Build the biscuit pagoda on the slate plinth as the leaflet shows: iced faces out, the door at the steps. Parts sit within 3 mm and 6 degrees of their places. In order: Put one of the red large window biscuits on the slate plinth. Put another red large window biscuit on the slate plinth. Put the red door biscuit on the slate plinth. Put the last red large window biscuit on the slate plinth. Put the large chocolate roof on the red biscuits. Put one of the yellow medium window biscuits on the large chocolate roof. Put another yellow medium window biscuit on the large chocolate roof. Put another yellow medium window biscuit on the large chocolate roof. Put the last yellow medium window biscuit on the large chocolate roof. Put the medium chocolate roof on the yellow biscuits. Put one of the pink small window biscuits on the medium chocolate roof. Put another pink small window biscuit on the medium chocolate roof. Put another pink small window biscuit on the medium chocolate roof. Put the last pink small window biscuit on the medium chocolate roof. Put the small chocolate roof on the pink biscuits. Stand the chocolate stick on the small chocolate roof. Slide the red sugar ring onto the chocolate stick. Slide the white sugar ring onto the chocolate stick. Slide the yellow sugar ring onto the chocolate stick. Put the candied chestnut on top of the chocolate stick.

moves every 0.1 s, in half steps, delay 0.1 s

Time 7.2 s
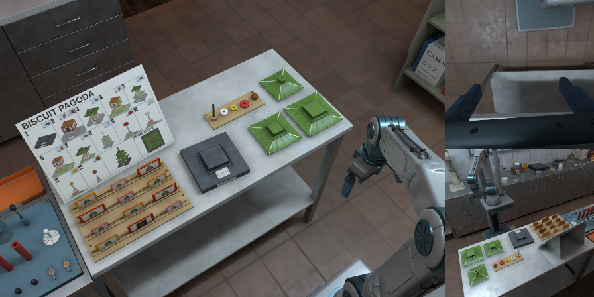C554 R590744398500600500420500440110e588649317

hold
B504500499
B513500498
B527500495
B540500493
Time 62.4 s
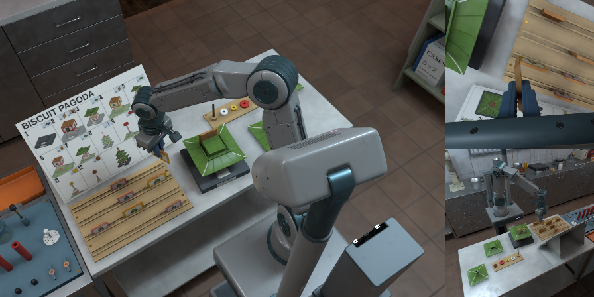C554 R454757435499600500438500421007e529659410

R624462551498564499500
R615468547500556500500
R587482536500538498500
R558496525500520498500
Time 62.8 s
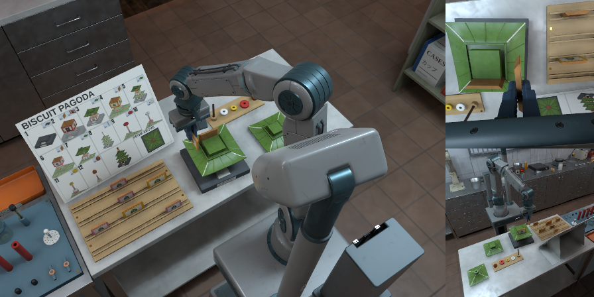C554 R476751444499600500413499450007e540652397

R528502513500508498500
hold
hold
hold
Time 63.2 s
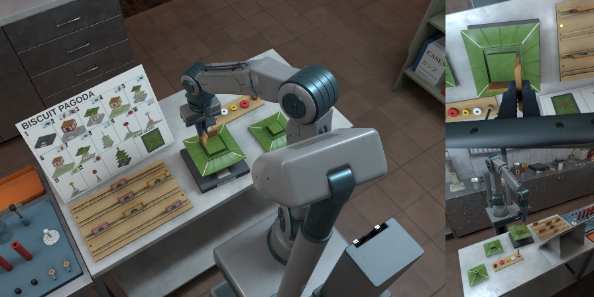C554 R480751446500600500412500453007e541652396

hold
hold
R500500498
R500502498
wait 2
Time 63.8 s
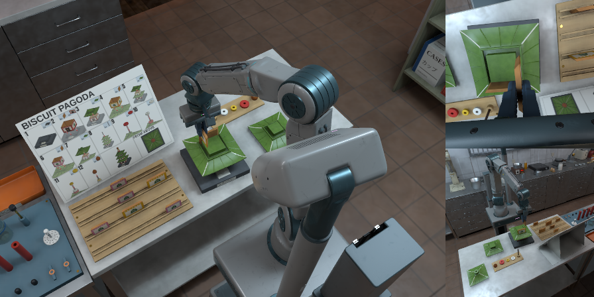C554 R480751445500600500412500453007e541652396

hold
R500516500
R500536500
R500552502
R500554502
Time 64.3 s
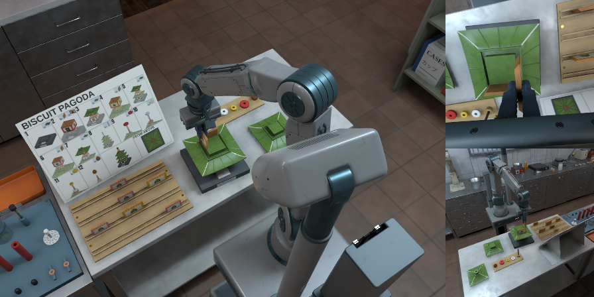C554 R480756445500600500412500453007e540653399

R502544500
R502528500
R502516500
R502512501
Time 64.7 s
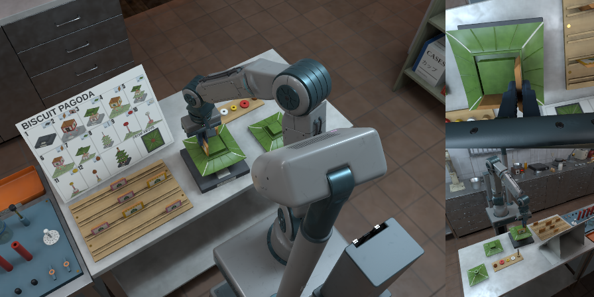C554 R480764445500600500412500453007e539654403

R500510502
R500510502
R500510500
R500508500
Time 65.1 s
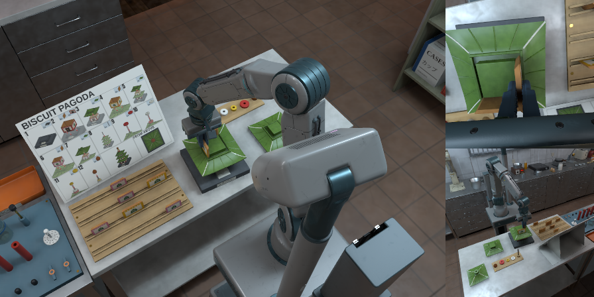C554 R480766446500600500412500453007e538655404

R500506500
R500504500
hold
hold
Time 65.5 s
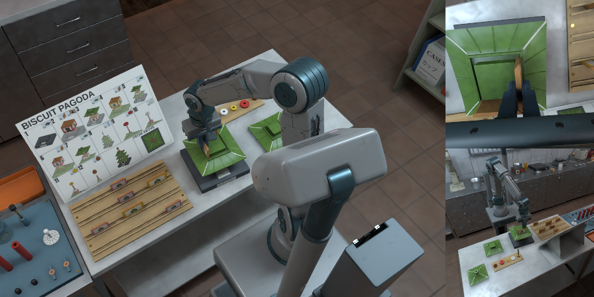C554 R480767446500600500412500453007e538655405

R500500500500500500517
hold
hold
hold
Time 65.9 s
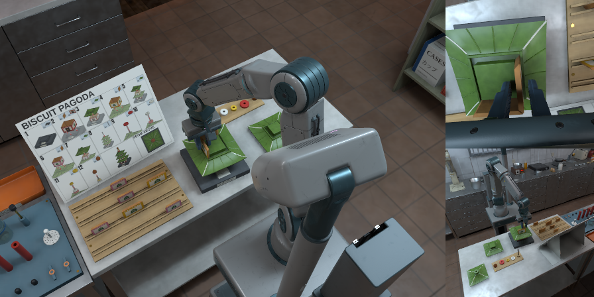C554 R480767446500600500412500453024e538655405

R500488500
R500464500
R495450495500504500500
R486450485500512500500
R463468468500528500500
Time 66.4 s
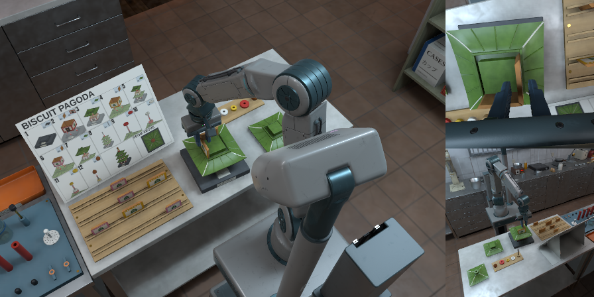C554 R480760445500600500411500455024e539653400

R437490448500548500500
R416514430500566500500
R406532421500576500500e450516521
R402540415500580500500
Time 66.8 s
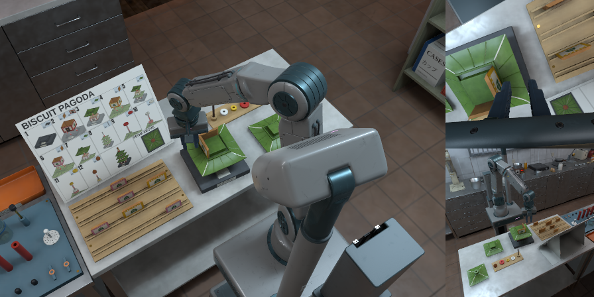C554 R469758436500600500401500483024e535654399

R400544416500580502500
R400544416500582502500
R400544416500582502500
R405544419500580502500
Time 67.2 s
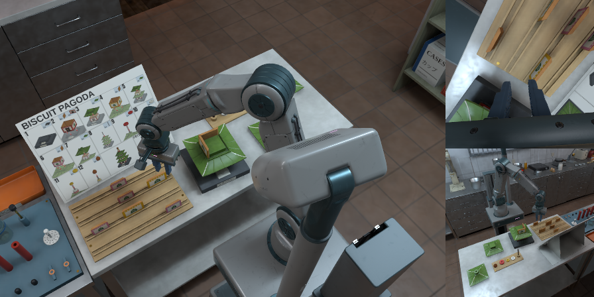C554 R448767418500600500408500539024e520659403

R412544423500574502500
R428540438500558502500
R450536459499536502500
R472526478499518502500
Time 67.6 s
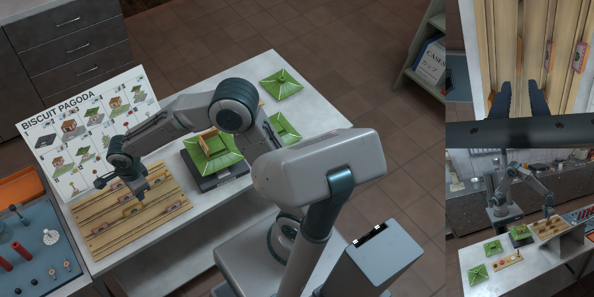C554 R429777402500600500440500580024e500667399

hold
hold
hold
R500500500500500500500
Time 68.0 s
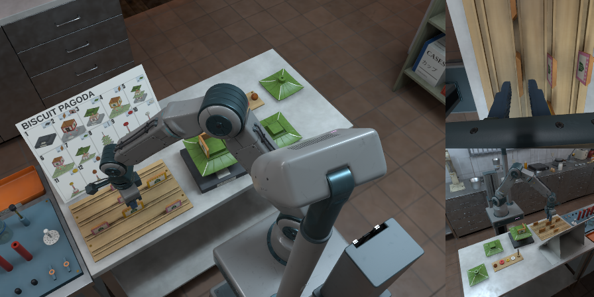C554 R427780400500600499445500583024e499668398

R500500500
R500512500
R500534502
R500548500e479520514
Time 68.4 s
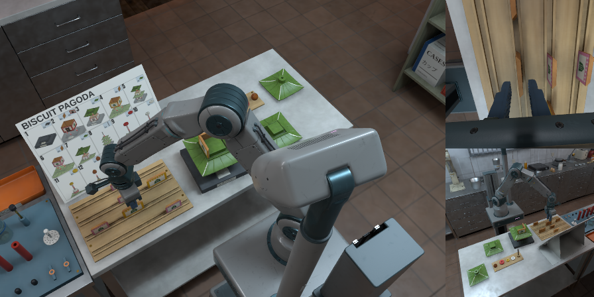C554 R427781400500600499445500583024e497669399

R500546500
R502530500
R502516500
hold
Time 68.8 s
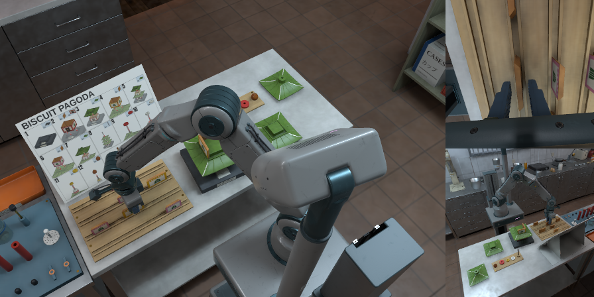C554 R427789400500600499445501583024e494672401

hold
R500498500500500500484
hold
hold
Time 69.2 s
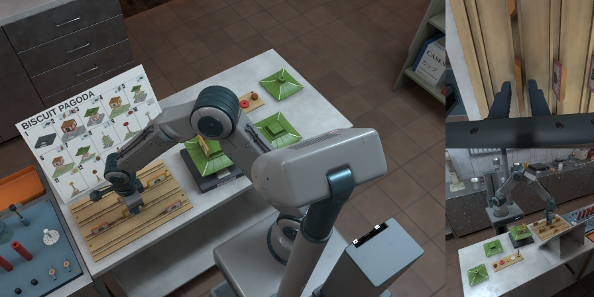C554 R427789400500600499445500583007e494672401

hold
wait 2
R502476501
R510448506
R532420521500502500500
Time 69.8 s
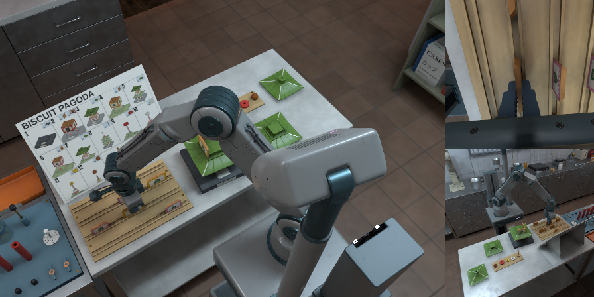C554 R427788400500600499445501583007e495672400

R559410537500504500500
R584410553500506500500
R602420561
R612430568500504498500
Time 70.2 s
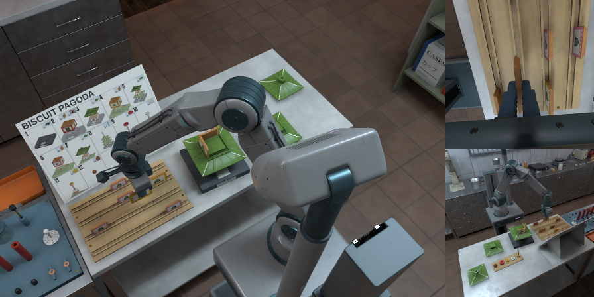C554 R438771407499600500447500584007e510661398

R615438570500506500500
R615442572500506500500
R617442571500504498500
R618444573500504498500
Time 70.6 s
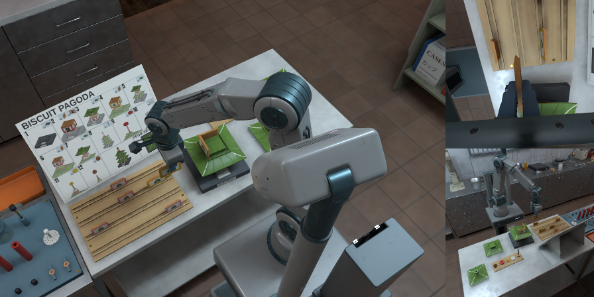C554 R460758421499600500450499586007e530653390

R618452573500506498500
R610468569
R596486560500504498500
R566510541
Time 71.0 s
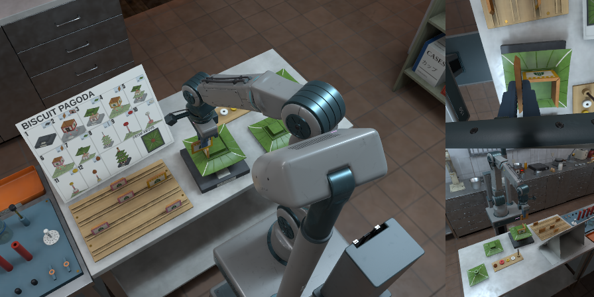C554 R484748435499600500452500588007e542650382

R537526524
R515524511
hold
hold
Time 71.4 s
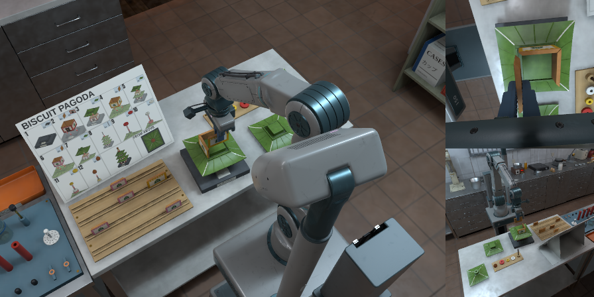C554 R493751442500600499453500588007e543650383

hold
R500518500
R500536500
R500552500
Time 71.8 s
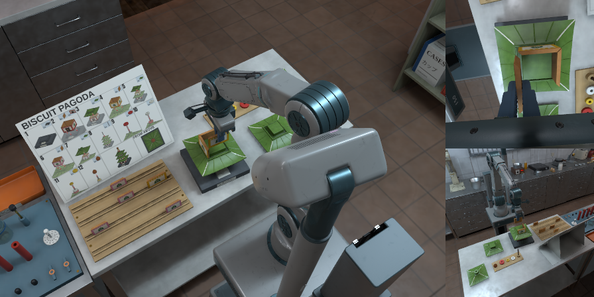C554 R494753441500600500453500588007e542650384

R500554500
R500544500
R500530502
R499518502
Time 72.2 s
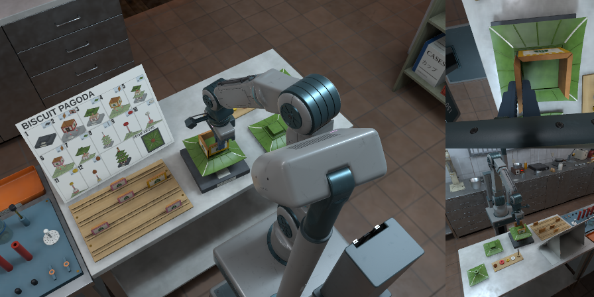C554 R493763442500600499453500588007e540651389

R499512502
R498510500
R500510500
R500510500
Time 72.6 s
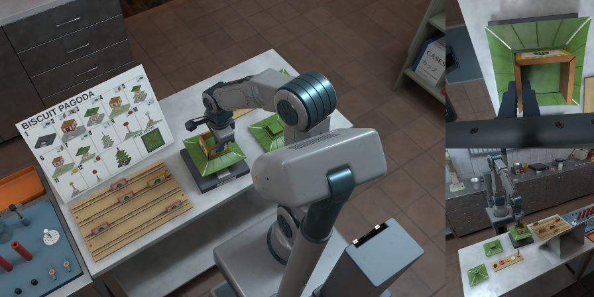C554 R493766442500600500453500588007e539651391

R500508500
R500506500
hold
hold
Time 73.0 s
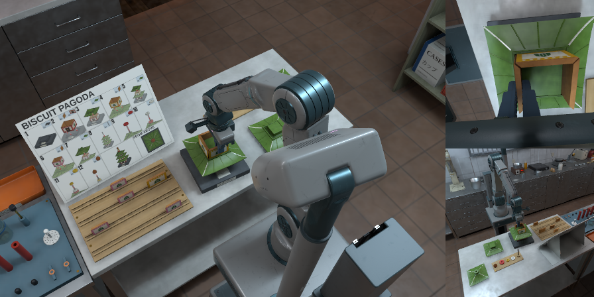C554 R493768442500600500453500588007e538652392

hold
R500500500500500500517
hold
hold
hold
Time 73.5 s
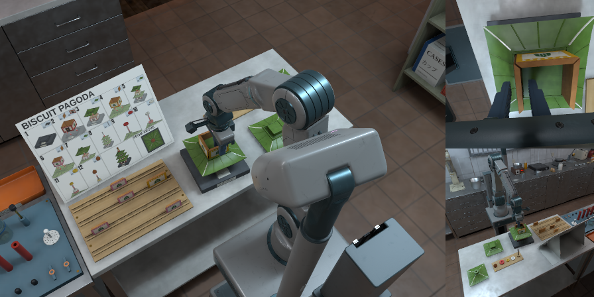C554 R493768442500600500453500588024e538652392

R500488500
R500464500
R493448498
R482450494
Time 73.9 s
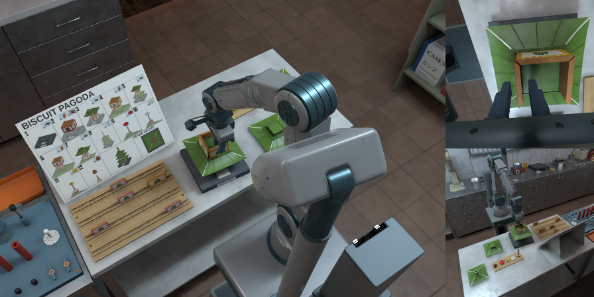C554 R493762442500600500453500588024e540651388

R453468487500498500500
R420490479500496500500
R394512471500494500500
R378528467500492500500e443520554
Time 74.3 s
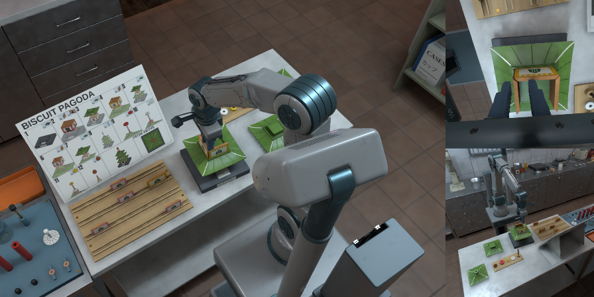C554 R478758438500600500451500587024e536652391

R376538466500492500500
R376546466500494502500
R384556467500494502500
R398566470500494500500
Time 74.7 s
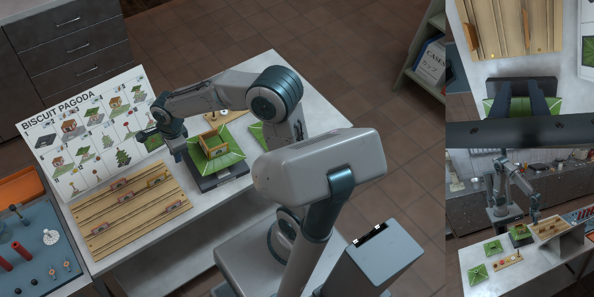C554 R456766431500600500447500585024e525656399

R424566478500494500500
R456556489
R483538496
hold
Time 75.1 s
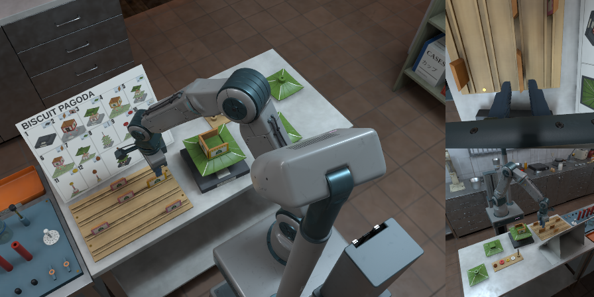C554 R443779427501600500445501583024e508665407

R500504500500500502500
hold
hold
R500522500
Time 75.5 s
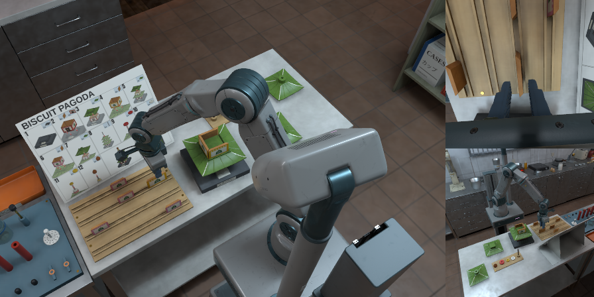C554 R443780427500600500445500583024e508665407

R500544500
R500552500
R500540500
R502522501
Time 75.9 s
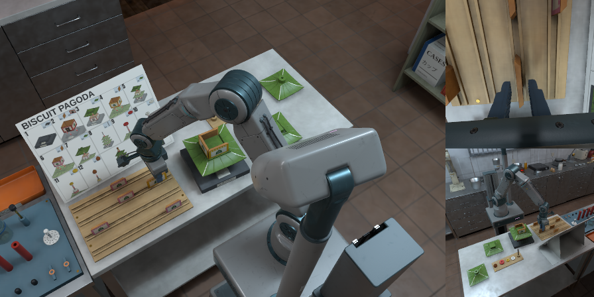C554 R442788427500600500445500583024e504669409

R500510502
R500502500
hold
R500500500500500500484
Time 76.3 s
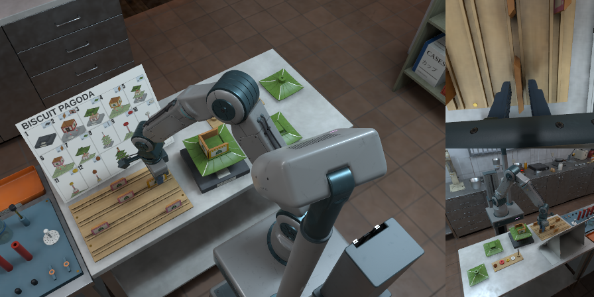C554 R443790427500600500445500583024e504669409

hold
hold
hold
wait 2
R500478500500498500500
